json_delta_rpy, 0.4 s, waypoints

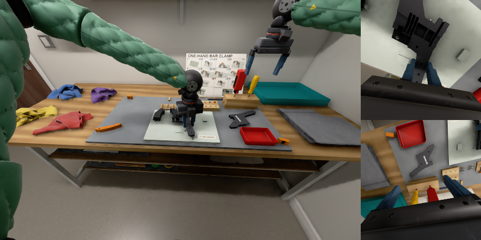R 701 -319 269, 0 0 -100, 0 100 0, 110. L 589 -12 53, 0 0 -100, 25 -97 0, 29. Base. Head 3 38. Camera 147 2 435, 78 4 -63, 5 -100 0

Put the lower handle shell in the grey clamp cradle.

{"right": {"position": {"x": -0.1, "y": 0.2, "z": 0.1}, "rotation": {"roll": -0.1, "pitch": 0.0, "yaw": 0.0}}, "left": {"position": {"x": 0.9, "y": 0.3, "z": -5.4}, "rotation": {"roll": 0.1, "pitch": -0.4, "yaw": 0.0}, "grip": 0.16}}
